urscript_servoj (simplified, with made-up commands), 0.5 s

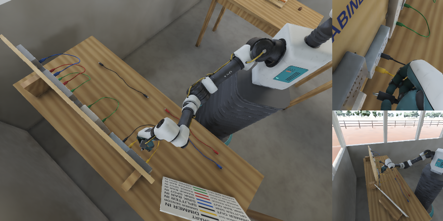R joints 38 38 72 8 -101 113, 511 -591 227, 49 9 -87, -48 -81 -35, 2, tips 18 34 106, 18 57 108, 7 45 63, -10 43 56, -22 42 51. Torso joints 427. Base. Camera 629 -547 1009, -39 2 -92, -20 97 11
servoj([0.6672, 0.6552, 1.2634, 0.1418, -1.7626, 1.9667])
rq_move(249)
set_thumb([0.018, 0.034, 0.106])
set_index([0.018, 0.057, 0.108])
set_middle([0.007, 0.045, 0.063])
set_ring([-0.010, 0.043, 0.056])
set_little([-0.022, 0.042, 0.051])
set_torso([0.427])
set_base([0.000, 0.000, 0.0000])

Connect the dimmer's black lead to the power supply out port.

servoj([0.8227, 0.5977, 1.0301, 0.0345, -1.6819, 1.9234])
rq_move(255)
set_thumb([0.018, 0.038, 0.104])
set_index([0.020, 0.052, 0.106])
set_ring([-0.011, 0.043, 0.056])
set_base([0.000, 0.000, 0.0001])
